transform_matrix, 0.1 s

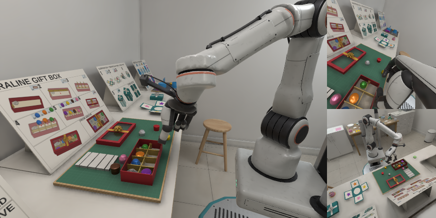R 464 193 71, 25 6 -96, 23 -97 0, 22, tips 23 36 154, 24 98 156, 9 61 105, -14 57 93, -30 56 84. Base. Camera 280 673 358, 34 -88 -33, -93 -37 3
matrix: 0.939 0.232 0.254 0.464 0.223 -0.973 0.064 0.193 0.262 -0.003 -0.965 0.071; gripper: 0.022; thumb: 0.023 0.036 0.154; index: 0.024 0.098 0.156; middle: 0.009 0.061 0.105; ring: -0.014 0.057 0.093; little: -0.030 0.056 0.084
base: 0.000 0.000 0.000

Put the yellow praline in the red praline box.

matrix: 0.946 0.232 0.225 0.467 0.226 -0.973 0.053 0.145 0.231 0.001 -0.973 0.064; index: 0.024 0.097 0.156; middle: 0.009 0.062 0.105
